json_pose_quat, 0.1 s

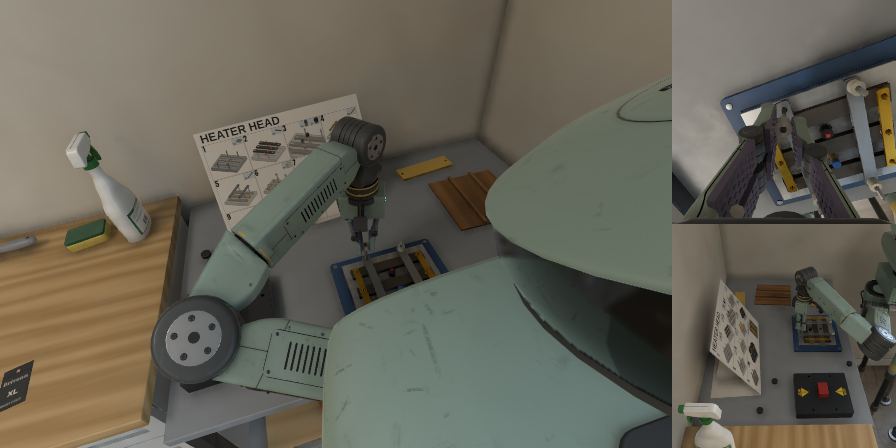R 559 53 942, 0 0 -100, -35 -94 0, 14. Base. Camera 106 176 1459, 71 -10 -69, -25 -96 -11
{"arm": {"position": [0.559, 0.053, 0.942], "rotation": [0.000, -0.984, 0.177, -0.002], "gripper": 0.014}, "base": [0.000, 0.000, 0.000]}

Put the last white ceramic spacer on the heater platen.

{"arm": {"position": [0.559, 0.053, 0.938], "gripper": 0.009}}
